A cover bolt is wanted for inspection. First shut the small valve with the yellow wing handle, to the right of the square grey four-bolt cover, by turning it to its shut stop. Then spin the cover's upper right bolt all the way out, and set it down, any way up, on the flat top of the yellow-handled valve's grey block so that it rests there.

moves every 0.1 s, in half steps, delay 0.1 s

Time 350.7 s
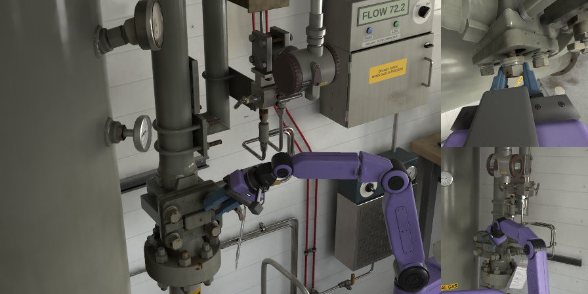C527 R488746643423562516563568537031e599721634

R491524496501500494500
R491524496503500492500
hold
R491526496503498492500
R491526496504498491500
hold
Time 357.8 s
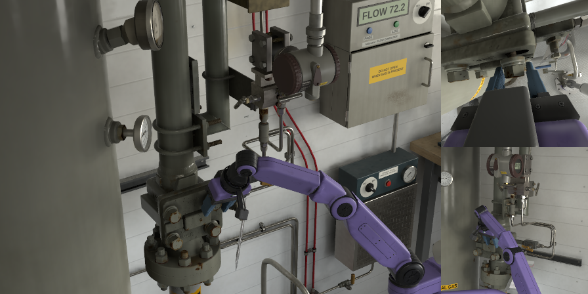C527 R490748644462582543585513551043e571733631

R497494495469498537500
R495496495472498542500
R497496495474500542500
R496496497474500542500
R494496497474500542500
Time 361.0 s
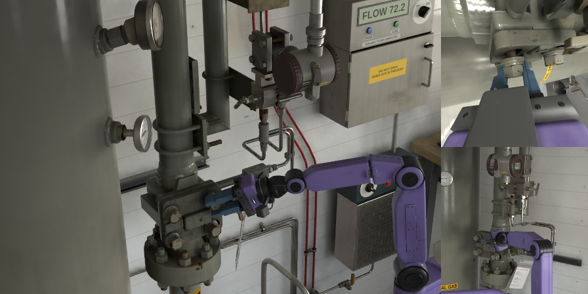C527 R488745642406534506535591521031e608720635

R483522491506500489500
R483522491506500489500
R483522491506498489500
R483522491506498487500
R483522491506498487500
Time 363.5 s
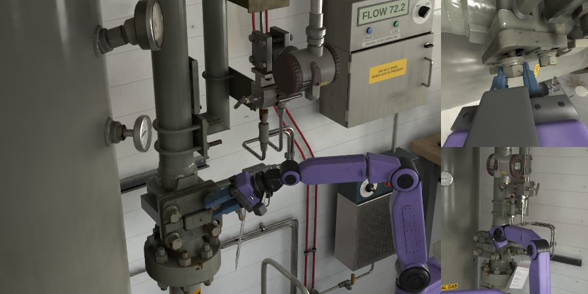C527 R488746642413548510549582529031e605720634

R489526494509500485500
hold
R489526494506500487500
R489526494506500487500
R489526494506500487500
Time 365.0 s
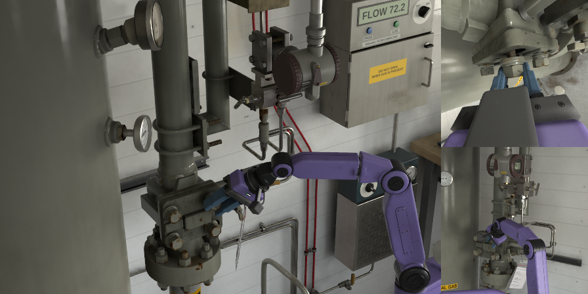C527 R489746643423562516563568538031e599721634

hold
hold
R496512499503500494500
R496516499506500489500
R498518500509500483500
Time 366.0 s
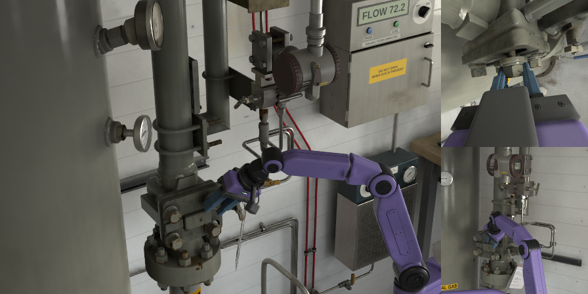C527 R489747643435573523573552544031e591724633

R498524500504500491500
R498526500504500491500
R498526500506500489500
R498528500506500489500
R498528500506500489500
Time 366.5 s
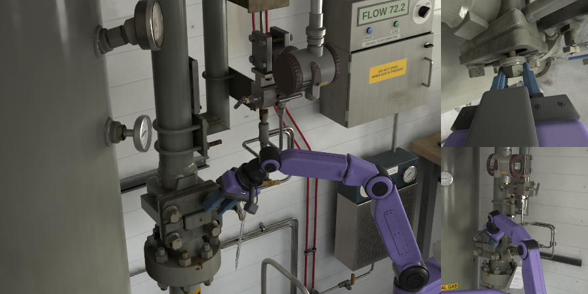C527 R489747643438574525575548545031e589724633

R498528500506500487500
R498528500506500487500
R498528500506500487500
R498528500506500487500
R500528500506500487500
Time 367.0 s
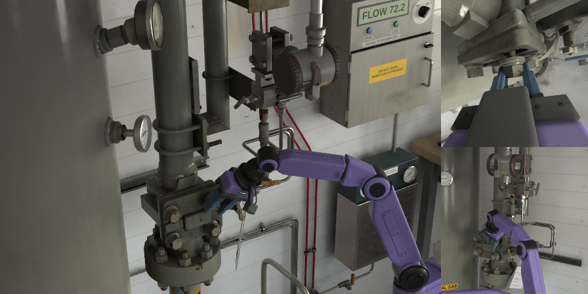C527 R489747643440576526577545546031e588725633

R500528500506500487500
R500528500507500485500
R500528500507500485500
R500528500507500485500
R500528500507500485500
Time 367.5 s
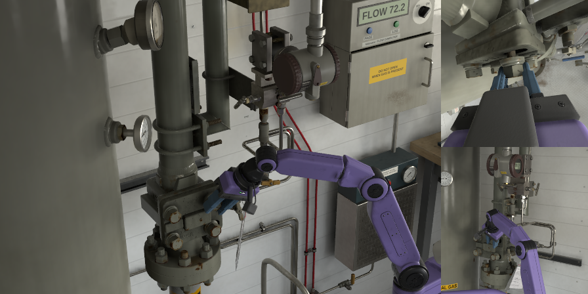C527 R490747643442577527578542547031e586725633

R500528500507500485500
R502528500507500483500
R502528500507500483500
R502528500507500483500
R502528500507500483500
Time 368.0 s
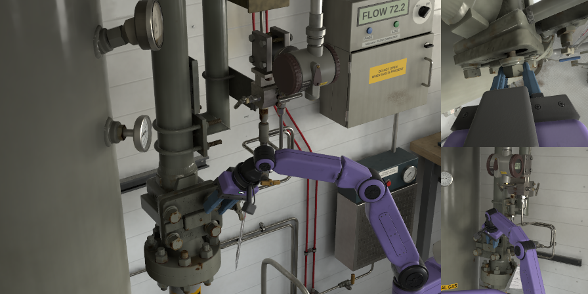C527 R490747643444578529579539547031e585726633

R502528500507500483500
R502528500507500483500
R502528500507500483500
R502528500507500483500
R504528501
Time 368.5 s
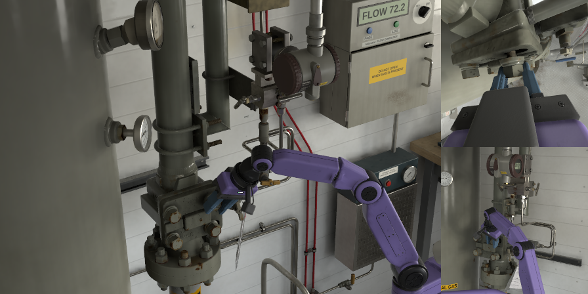C527 R490747643447579530580535548031e582727632

R504528501507500483500
R504528501509500483500
hold
R504528501507500483500
hold
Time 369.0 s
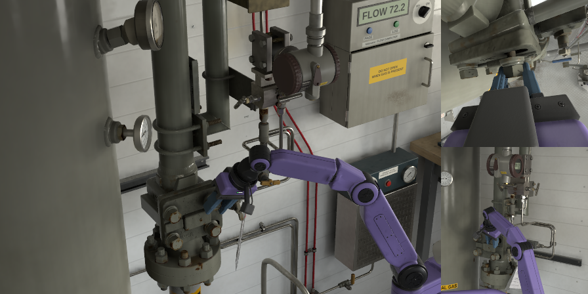C527 R490747644450580532581531549031e580728632

R504528501507502485500
R504528501507502485500
R504528501507502485500
R504528501509502485500
R504526503508502487500
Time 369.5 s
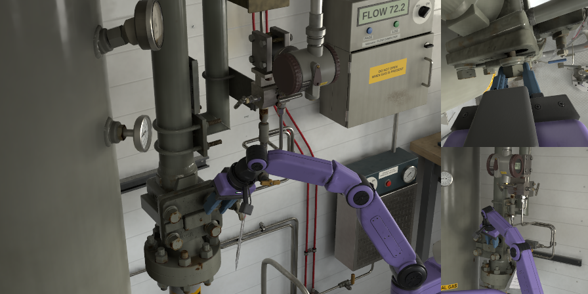C527 R490747644454582534583526550031e577730632

R504526503508502487500
R506524503510502488500
R500500500500500502500
hold
hold
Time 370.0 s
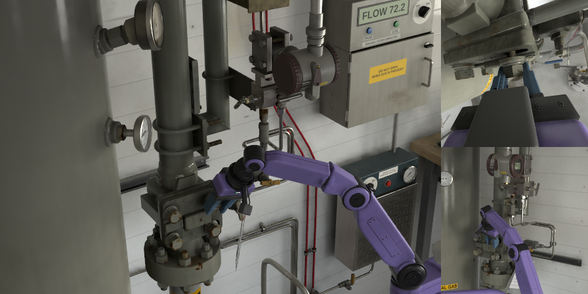C527 R490747644455582535583524550031e576731632

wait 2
R500504502500500500500
R499508504500500498500
R499512504501500496500
R499516504503500494500
R501518504
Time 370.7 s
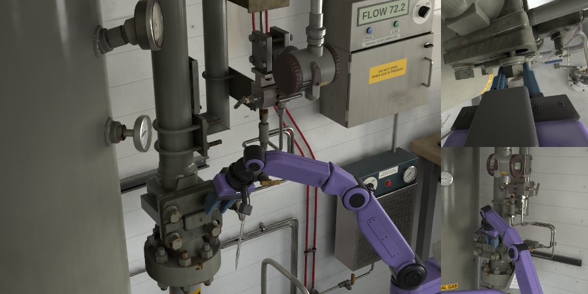C527 R490747644456582536584523550031e575731632

R501520504503502494500
R501522504505502493500
R501522506507502493500
R503520507510502492500
R500500500498500502500
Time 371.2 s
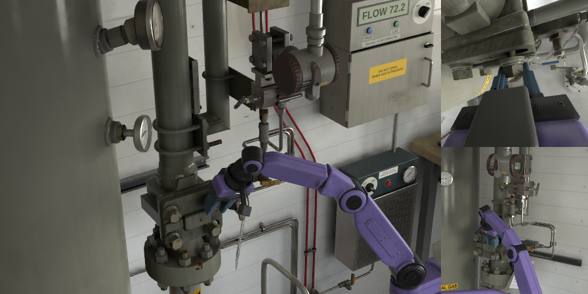C527 R490748644459582539584518551031e573733631

hold
hold
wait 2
R498498500
R496498499
hold
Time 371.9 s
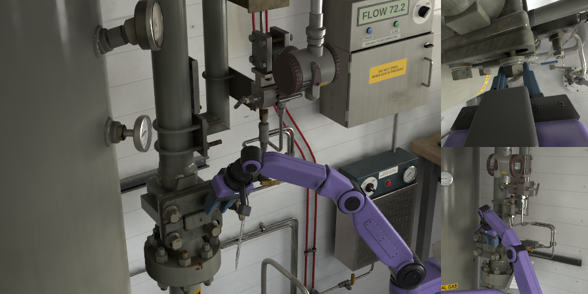C527 R490748644459583538584519550031e572733631

hold
R494496501497500504512
hold
hold
hold
R498498500497500504500
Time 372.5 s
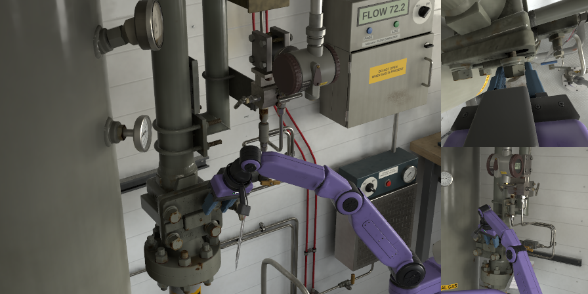C527 R490747644459583538584519550043e571733631

R500496500
R500496500
R500496500
hold
hold
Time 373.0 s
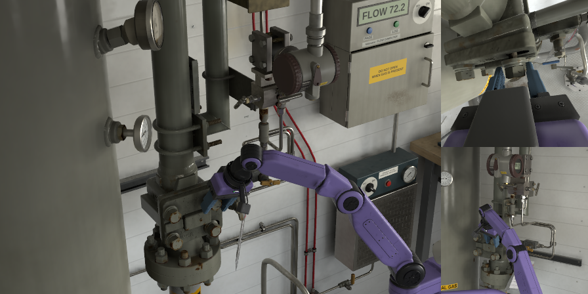C527 R490746644458583537584521550043e572733632

hold
hold
hold
R500500500497500504500
R498502498491500517500
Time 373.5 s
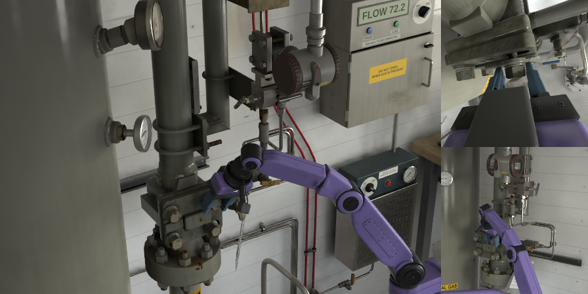C527 R490746644458583537584521550043e572733632

R499500496482500531500e579460500
R499498496477500538500
R496498497476502542500
R496496497476502544500
R496496497477502547500
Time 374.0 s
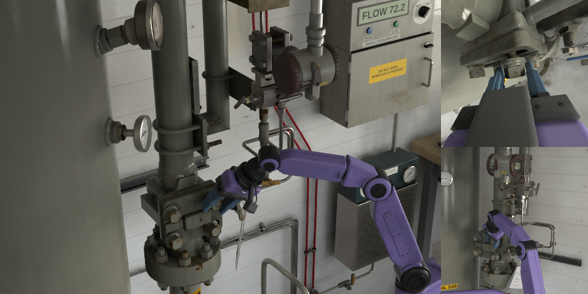C527 R489746643436572525574551543043e591724632

R496496499478502545500e562484507
R494496497476502544500e549488509
R496496497479502539500e536494502
R496496499482502531500e523496498
R496498499490502521500e511498498
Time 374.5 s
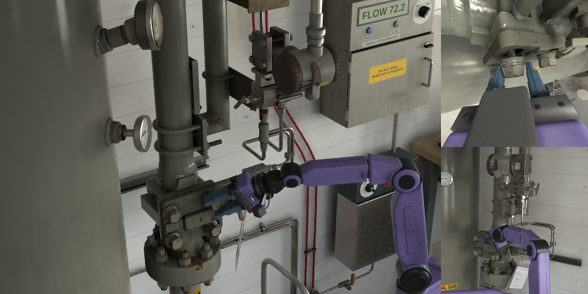C527 R488745643411544513546585527043e606720633

R498498500497500508500e504500499
hold
R500500500
R500502500500500500487
hold
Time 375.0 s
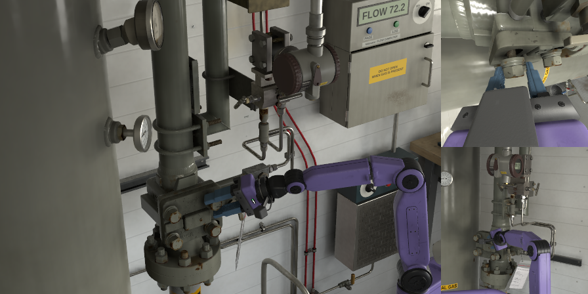C527 R488745643408536512538590522043e608720633

R500500500
hold
hold
R496502501502500500500
R492506499502500498490
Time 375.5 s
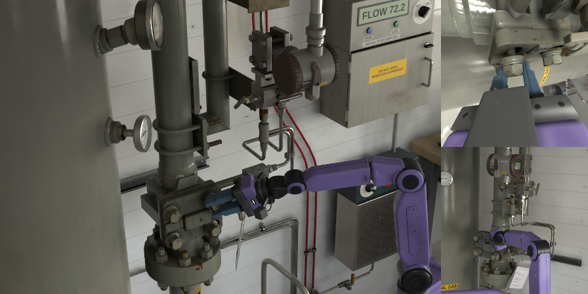C527 R488745642408536511538590522032e608720633

R488508498500502498490
R488512498500500498490
R488514498503500494500
R488516498506500491500
R488516498506500487500
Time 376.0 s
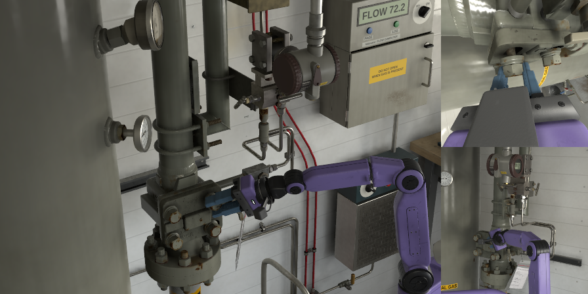C527 R488745642408538513540589524031e607720632

R488518498507498485500
R488518498507498485500
R488518498506500487500
R488520498506500489500
R488520498506500489500
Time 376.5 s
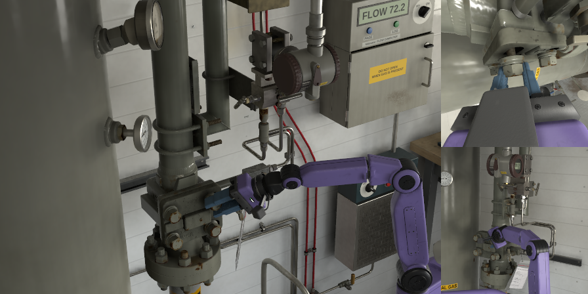C527 R488746642413546515549582529031e605720633

R488522498506500489500
R488522498506500491500
R486522497506500489500
R486524497506500489500
R487524496506500489500
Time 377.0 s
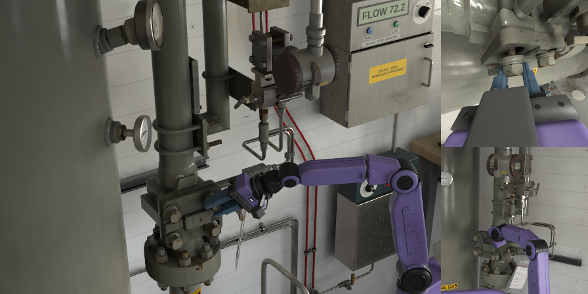C527 R488746642415550517552579531031e604721633

R487524496506500487500
R487526496506500487500
hold
R489526496506500487500
hold
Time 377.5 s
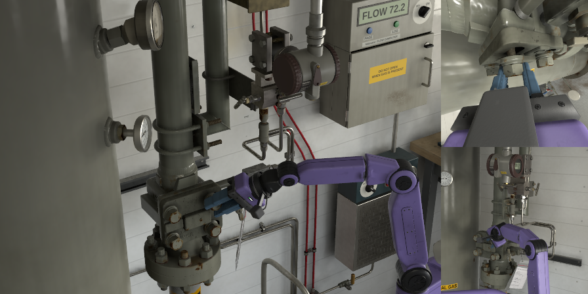C527 R488746642416552518555577532031e603721633

R489526496506498487500
R489526496507498485500
R488526498509500485500
hold
R488526498507500485500
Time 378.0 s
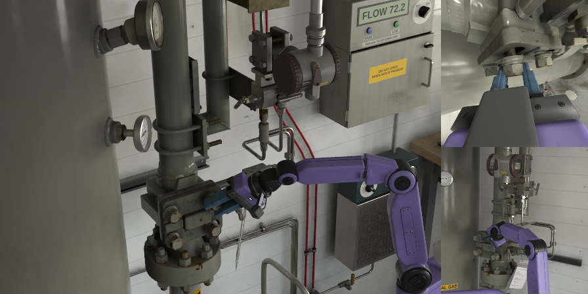C527 R488746643418554518557575533031e602721633

R490526498509500485500
R490526498509498485500
R490526498507498485500
R490526498507500485500
R490526498509500485500
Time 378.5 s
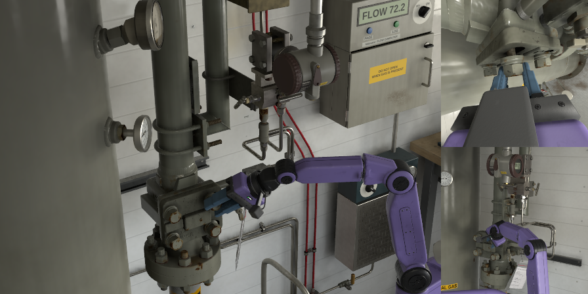C527 R488746643419556519559573535031e601721633

R490526498509500485500
R490526498509500485500
R490526498509500485500
R490526498509500485500
R492526499509500485500
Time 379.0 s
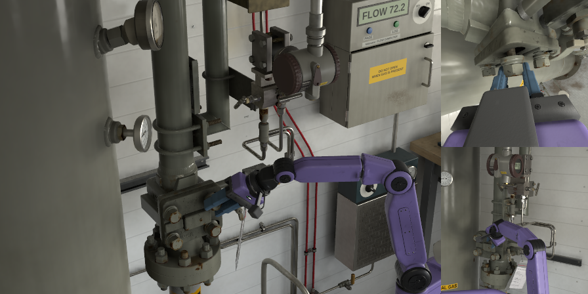C527 R489746643421558521561570536031e600721633

R492528499509500485500
R492528499507500485500
R492528499507500485500
R492528499507500485500
R492528499507500485500
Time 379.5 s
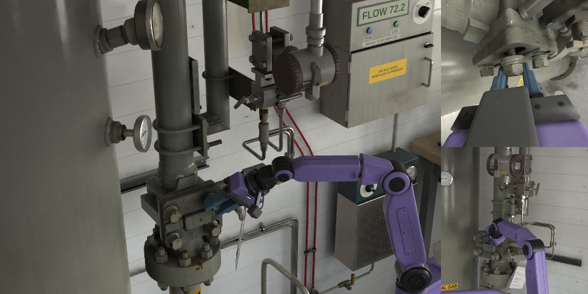C527 R489746643423560522564567538031e599722633

R492528499507500485500
R492528499506500487500
R492528499506500487500
R492528499506500487500
R494526499
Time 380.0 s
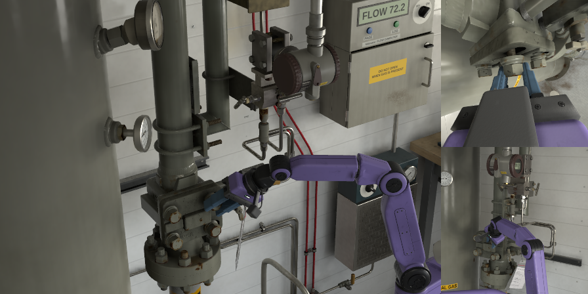C527 R489747643427564524567563540031e597722633

R494526499506500489500
R494524499506500489500
R496522499506500489500
R496520501506500487500
R498516502509500483500
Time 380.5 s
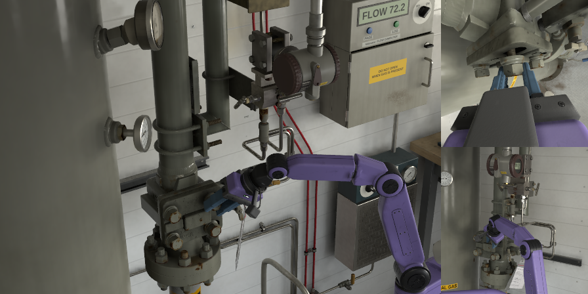C527 R489747643430567526571557542031e594723632

R498514502507500485500
R498512502504500489500
hold
R498512502500500498500
hold
